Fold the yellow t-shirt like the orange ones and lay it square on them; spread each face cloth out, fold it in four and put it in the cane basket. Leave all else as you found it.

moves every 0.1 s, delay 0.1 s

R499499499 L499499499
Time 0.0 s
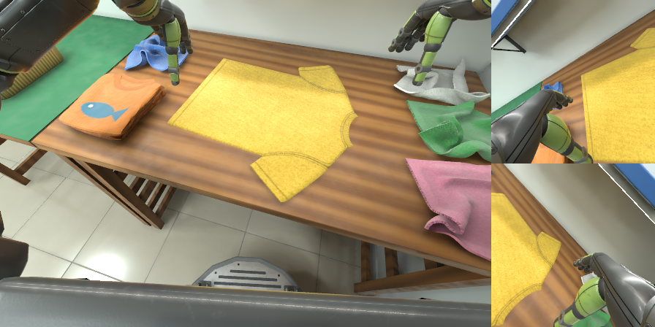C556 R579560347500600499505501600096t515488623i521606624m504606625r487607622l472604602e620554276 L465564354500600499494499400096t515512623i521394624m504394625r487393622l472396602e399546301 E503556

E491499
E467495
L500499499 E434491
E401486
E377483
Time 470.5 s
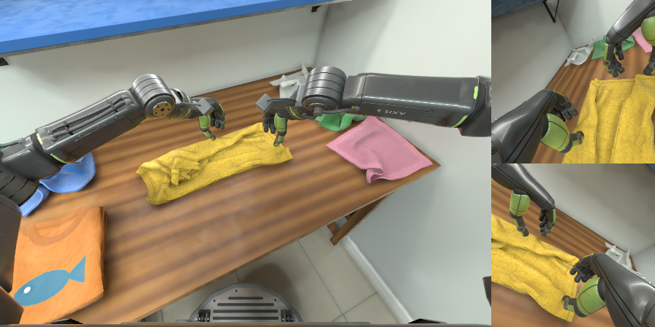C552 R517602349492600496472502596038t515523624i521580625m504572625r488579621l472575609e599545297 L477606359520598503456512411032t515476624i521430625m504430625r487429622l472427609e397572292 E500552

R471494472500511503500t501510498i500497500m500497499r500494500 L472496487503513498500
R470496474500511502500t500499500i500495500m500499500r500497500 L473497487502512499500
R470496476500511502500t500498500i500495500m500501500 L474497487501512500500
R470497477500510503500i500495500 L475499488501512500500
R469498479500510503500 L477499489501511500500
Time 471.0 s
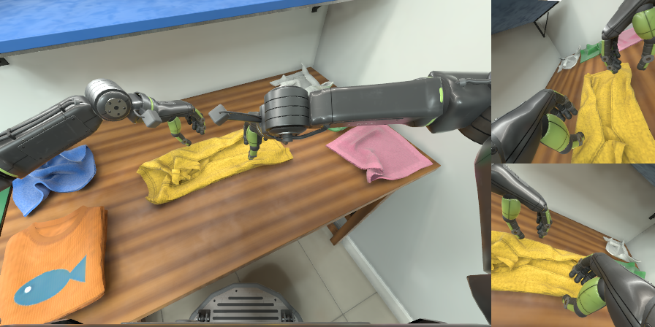C552 R501600336486599499493500600034t515523624i521574625m504571625r488572621l472574609e588543304 L462605353523597502436517425033t515477624i521429625m504429625r487428622l472426609e384570280 E500552

R468499481500509502500 L478498489501510500500
R467500483500509502500 L479499489500510501500
R467502483500509502500 L479500489499509501500
R467503484500509502500 L480501490499509502500
R467504484500508503500 L481502490499509503500
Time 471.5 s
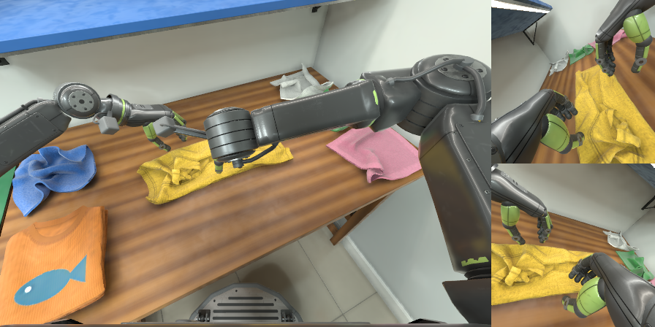C552 R483600326483598502510500600034t515522624i521571625m504572625r488572621l472574609e567544310 L450605347522597499424517438033t515477624i521429625m504429625r487428622l472426609e379569272 E500552

R466505484500508503500 L482503490498509503500
R466506485499508502500 L483503490498508504500
R465508485499507502500e457519497 L483503491498507505500e497494497
R466509486499507502500e459522495 L484504491497507505500
R466510487500507503500e461516492 L486505491497507505500
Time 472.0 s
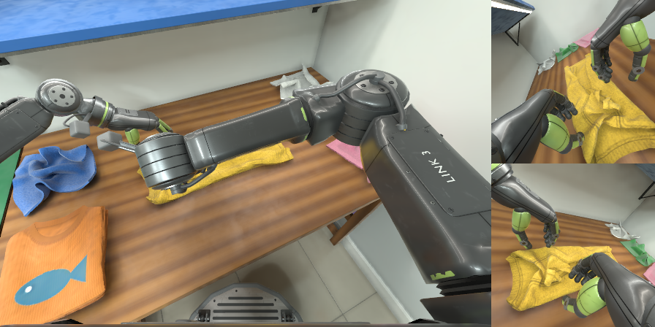C552 R463604318479598503524502597034t515522624i521571625m504572625r488572621l472574609e544549311 L440607342515599493414509450033t515477624i521429625m504429625r487428622l472426609e377568269 E500552

R468509489500506503500e463512490 L488506492497506506500
R473509491499505502500 L490504494498504506500
R480507494499504501500 L493503495498503504500
R487505496500502501500 L496503496499502503500
R493501497500501501500
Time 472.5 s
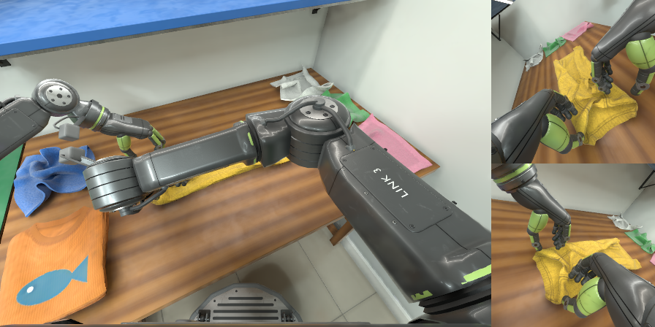C552 R448610314477597505534504594034t515522624i521571625m504572625r488572621l472574609e525557306 L433611338505599487409499457033t515477624i521429625m504429625r487428622l472426609e377567269 E500552

L500499499500501501500
hold
hold
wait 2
R502499499 L502498499
hold
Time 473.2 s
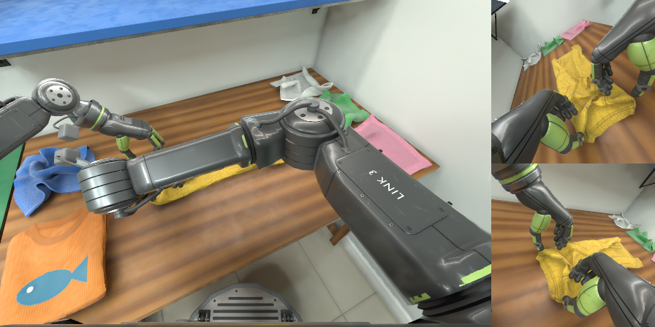C552 R447611314476597504534504594034t515522624i521571625m504572625r488572621l472574609e524557306 L433611338504599487409498458033t515477624i521429625m504429625r487428622l472426609e377567270 E500552

R502499499 L502499499
hold
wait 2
R501501499 L501500499
R501504500 L501503499
R500507500 L501506498
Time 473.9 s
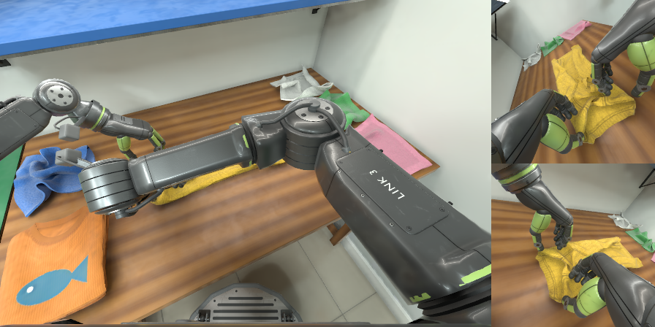C552 R448611314476597504534504594034t515522624i521571625m504572625r488572621l472574609e525557306 L433612338504599487409498458033t515477624i521429625m504429625r487428622l472426609e377567270 E500552

R500510500 L501509498
R501511500 L501510498
R501511500 L502511498
R501511500 L502510498
R500510500 L501508498
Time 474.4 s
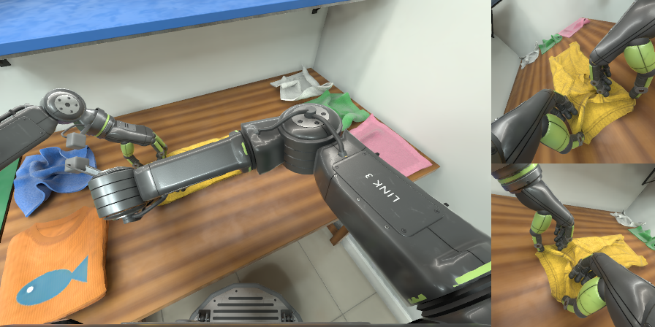C552 R447617314476597504534504594034t515522624i521571625m504572625r488572621l472574609e524561305 L434618338504599487409498458033t515477624i521429625m504429625r487428622l472426609e377569269 E500552

R500508500 L501507499
R500508499 L501507499
R501506499
R501504498m500502502 L499503498
R501503498r499503502 Lm500497502
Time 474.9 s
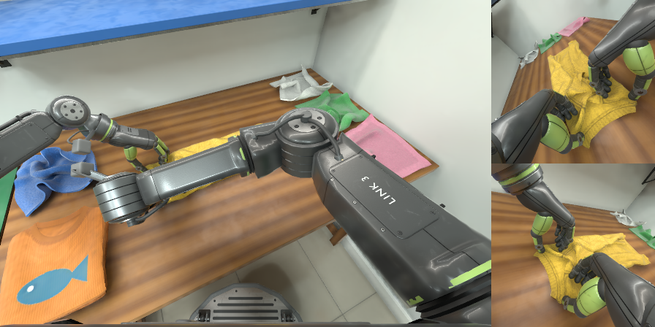C552 R447619315477597506535503594033t515522624i521571625m504570624r488570620l472574609e523561306 L434620338505599488409499458032t515477624i521429625m504431624r487428622l472426609e377570270 E500552

Rm500503502 Li500499501
R501503499 L500502499m500497503
R501503499r499503502
Rm499503502 Lm500497503
R501502499 Lm500496502
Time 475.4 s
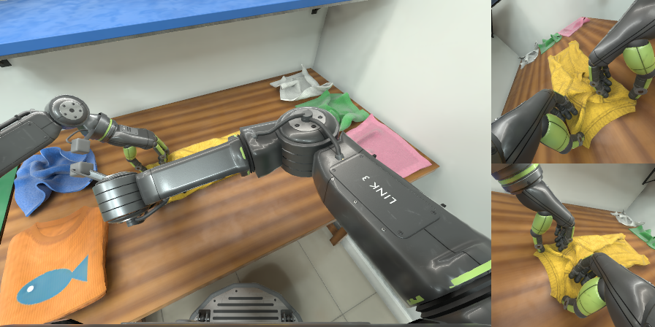C552 R447619315477597505534503594033t515522624i521571625m504571625r488571622l472574609e524561306 L434619338505599488409499458033t515477624i521429626m504430625r487428622l472426609e377570269 E500552

Rr499504501
Rm500503501 L500502499
hold
Li500500499m500496502
hold
Lm500495502
hold
R502503500t500504500i500495500m500495500r500495500l500495500 Lt500495500i500504500m500504500r500506500l500505500
R502502501 L502502499m500505500
R502502501t500504500i500495500m500495500r500494500l500495500 L503502500t500495500r500506500l500505500
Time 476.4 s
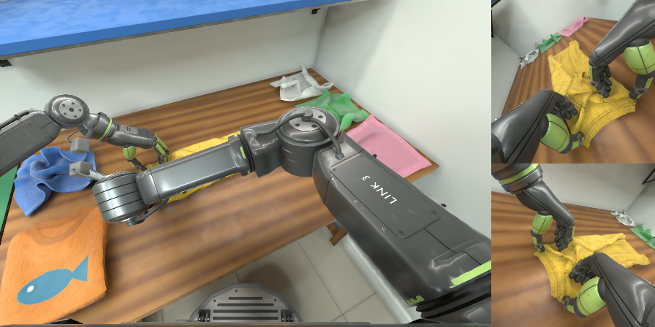C552 R447619315477597505535503594030t515524624i521569625m504569625r488570622l472572609e524561306 L434619338505599488409499458030t515475624i521431625m504431625r487431622l472429609e377570269 E500552

R502502500t500503500i500495500m500495500r500495500l500495500 L502502500t500495500i500504500m500504500r500506500l500505500
R501502500t500503500i500495500m500495500r500495500l500494500 L502502499t500496500m500504501r500506500l500506500
R501502500t500503500i500495500m500495500r500495500l500494500 L502502499t500496500i500504501r500506500l500506500
Rt500504500i500495500m500495500r500496500l501494500 L502502499t500496500i500504500m500503501r500506500l500506500
R501502500t500504500i500495500m500496500r500496500l501494500 L502502500t500495500i500505500m500504501r500506500l500506500
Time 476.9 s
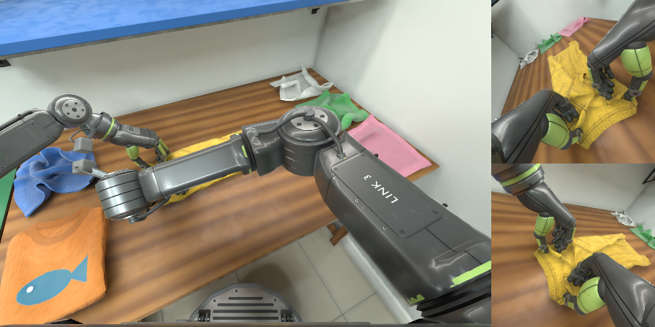C552 R448619316476597505535503594018t515528624i521562626m504562625r488562621l472564609e524561306 L435619338505599488409499458018t515469624i521436625m504437625r487440622l472437609e377570270 E500552

R501502500t500504500i500494500m500496500r500496500l500494500 Lt500495500i500506500r500506500l501506500
R501502500t499504500i500494500m500496501r500496501l500494500 L502502499t500495500m500504501r500506499l501506500
R501502499t499504500i500494500m500496501r500497501l500494500 Lt500495500i500505500m500504501r500506499l500506500
Rt500504500i500494499m500496500r500496501l500494500 Lt499494500i500506500m500504501r500506500l500506500
Rt500505500i500493499m500495500r500496500l500494500 L500502499t499494500i500506500m499504501l500505500
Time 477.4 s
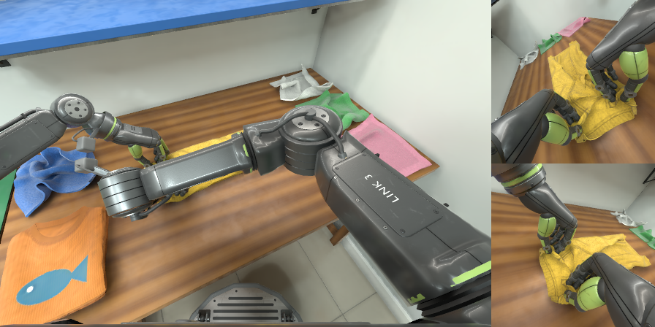C552 R448619317476597505535504594005t515534624i521554626m504555625r488556621l472555610e525561306 L436619339505599488409499458005t516463625i521443626m505443625r487449621l472446610e378571271 E500552

Rt500505500r500496500 Lt499493499i500507499m499500500
Rt500507500m500496501r499496500 Lt499492499i500508498
Rt500503499r499496500 Lt500489496i499507498m500503499
Rt502520493i498490496m500496498r500496500 Lt503473488i498514494m501508497
Rt504535484i497481492m500491495 Lt505460477i497522489m501512495
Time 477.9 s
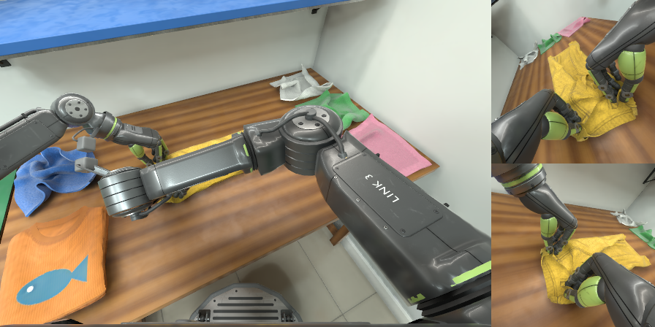C552 R448619317476597505535504594001t515534626i522551626m504550626r487549621l472549610e525561306 L436619339505599487409499458000t515461626i522448626m504446625r487453622l472451610e378571271 E500552

Rt506546475i497475487m501488493 Lt506456474i497525487m501512494
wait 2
Li497525487
Ri497475487
R501502498t507545475 L500501499
R502499497501500500500e500504500 L499498499501500498500
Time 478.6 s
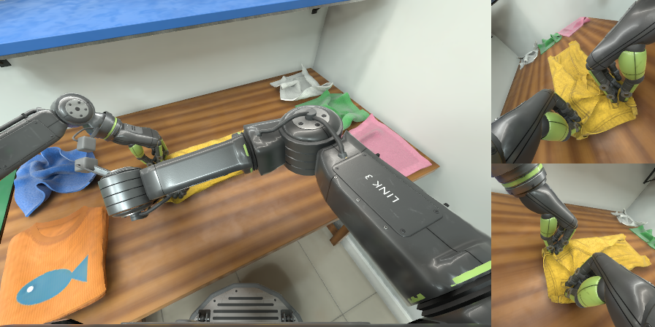C552 R448619317476597505535504594000t514536625i521550626m502550625r488547621l472549610e525561306 L436619339505599487409499458000t515459625i522447626m504447625r487453622l472451610e378571271 E500552

R502494497502500500500e498507499 L499493499502500495500
R503488496503500499500e499506499 L499487500504499491500
R504482497504501499500e497498499 L501481501505499489500
R506480497505501498500e498492500 L502480500506500488500
R506479498505500498500m504487493 L503480501506500487500
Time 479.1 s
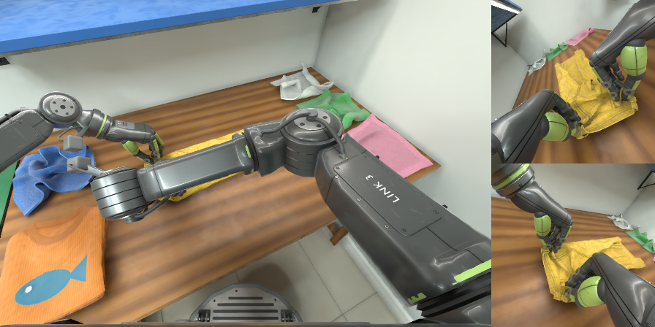C552 R449614316478597509535499594000t514537625i521550626m501551625r488548622l472549610e525561306 L436614339517598492410512458000t515459625i522447626m504447625r487453622l472451610e376570267 E500552

R507480499505500499500 L503481501506500487500
R508481500504501499500 L504481501506500487500
R509480501504502498500e500482501 L505480502506500487500
R509479502504502498500 L507479503506500486500
R511478502504502499500 L509479503507500486500
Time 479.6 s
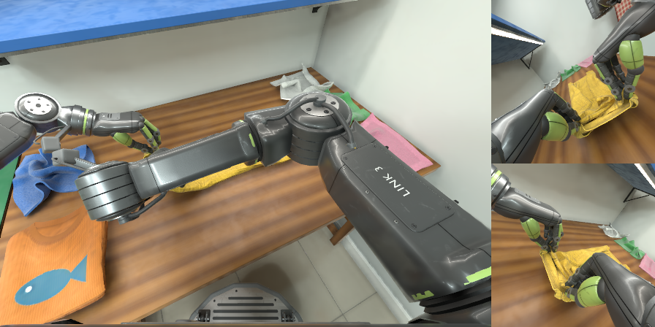C552 R453603316481597518536490593000t514537625i521550626m501551626r488548622l472549610e526553306 L439603341540592503416538461000t515458625i522446626m504447625r487453622l472451610e374571262 E500552

R513478503504502499500 L511479504507500486500
R515479505504502499500 L514481505506500486500
R516480506504502499500e509482502 L515482506506500487500
R517482506504502499500e510476501 L516483506506500488500
R517483506503503499500e510475500 L517484507506500489500
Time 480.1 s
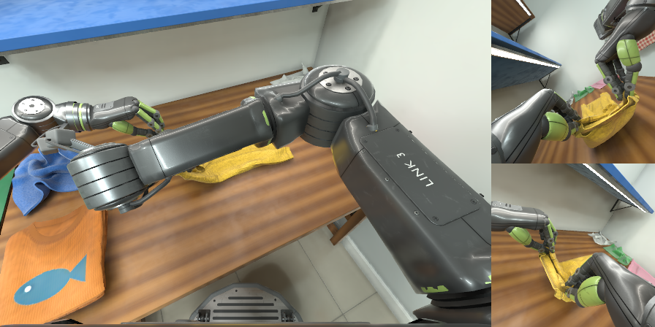C552 R460592319483595525539483590000t514537625i521550626m501551626r488548622l472549610e530545308 L445592344562577514429562466000t515458625i522446627m504447625r487453622l472451610e375575262 E500552

R518485505502503499500e511482500 L518486507505500490500e511518508
R519486506502503499500e513488501 L519487507504500491500e514522509
R520488507e516491502 L520489508503500492500e515522510
R522489508501503499500e517487501 L521489509503499493500e515518511
R524489509501503499500e518481499 L523490509504499494500e514513511
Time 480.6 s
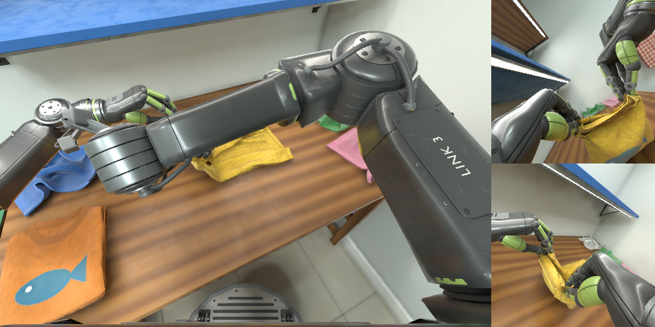C552 R471584324486594530543478587000t514537625i521550626m501551626r488548622l472549610e540534308 L456584350576562520444578473000t515458625i522446627m504446625r487453622l472451610e383587267 E500552

R524490509501503500500e519484499 L524491509504499494500
R523492509501503500500e519491500 L523493509503498495500
R521494508501503499500e517490499 L521494509502498496500
R517496506e513487497 L517495507
R512496503500501500500e509489497 L512497504501499499500
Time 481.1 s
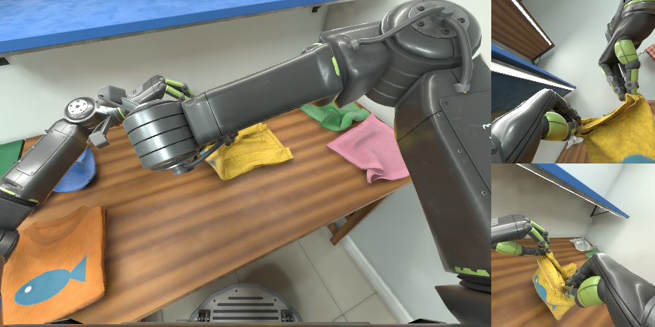C552 R481580329489594533548476585000t514537625i521550626m501551626r488548622l472549610e548528308 L467581355580554525451584475000t515458624i522446627m504446625r487453622l472451610e388591272 E500552

R507498501e505493498 L506498502
Re500497499
hold
hold
hold
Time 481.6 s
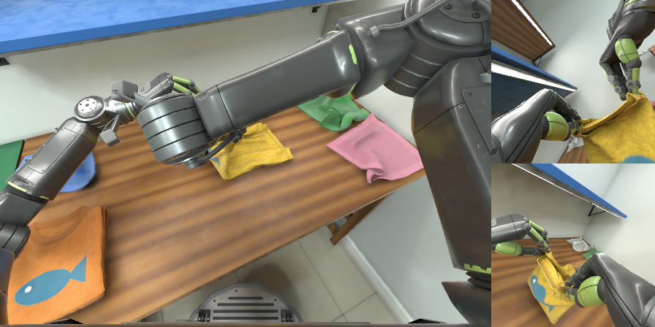C552 R484580330489594533548476584000t514537625i521550626m501551626r488548622l472549610e551525307 L470580356581553526452584476000t515458624i522446627m504446625r487453622l472451610e390591274 E500552

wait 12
R506499502 L507498501499500501500
R513499505499501501500e512494498 L513499504499500502500
R520501508498501501500e518489496 L519500507498500504500
R524502509498501501500e523493497 L523502509497500506500
R525504510497501502500 L524503510497500507500
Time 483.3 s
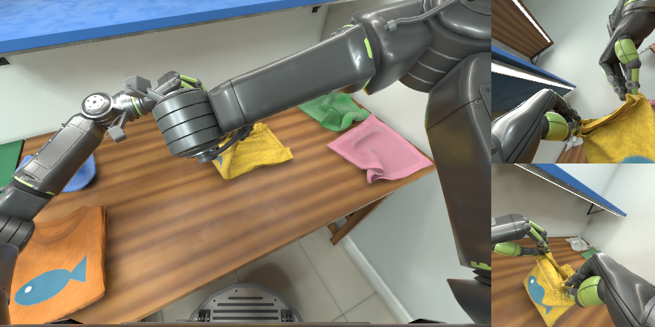C552 R489580332489594532549478584000t514537625i521550626m501551626r488548622l472549610e555523306 L475581358579556525450582474000t515458624i522446627m504446625r487453622l472451610e392590278 E500552

R524505510497500502500 L524504510496499508500
R523507510497500502500 L523505509496499508500
R522508509497501502500 L522506508496499509500
R522509508496501502500 L522507508496499509500
R522510509496500503500 L522508509495499510500
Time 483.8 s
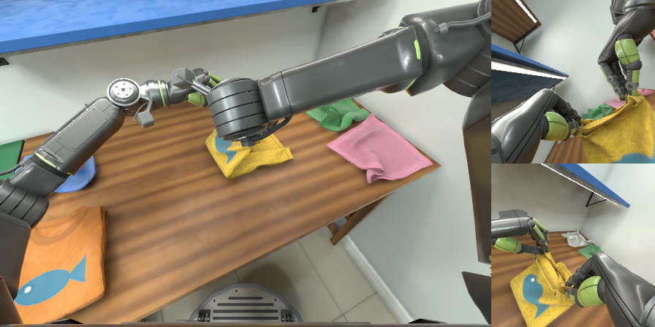C552 R502585338485596526551485585000t514537625i521550626m501551626r488548622l472549610e572526305 L488585364568570520437570467000t515458624i522446627m504446625r487453622l472451610e398582289 E500552

R522512509495500503500 L522512509494499511500e515481520
R521515508494500503500 L522514509494500511500e516480519
R519517507494500504500e525519497 L520515509494499512500e519482519
R518518507494500504500e523521496 L519516508494499512500e521484517
R517517507495500504500 L517516507494499512500
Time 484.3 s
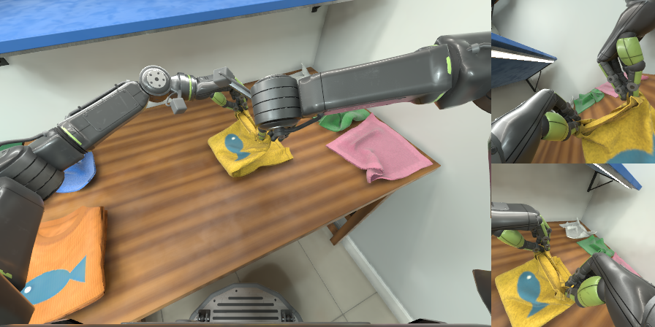C552 R512592343480597516552496586000t514537625i521550626m501551626r488547622l472549610e583532303 L497593369554583512426554460000t515458624i522446627m504446625r487453622l472451610e405574298 E500552

R515517506495500503500 L515516506494499513500
R512517505495500503500 L514515505494499512500
R511516504495500503500 L513515504494499512500
R510516504495500503500 L511516504494499512500
R510516503496499503500 L510515505494499512500
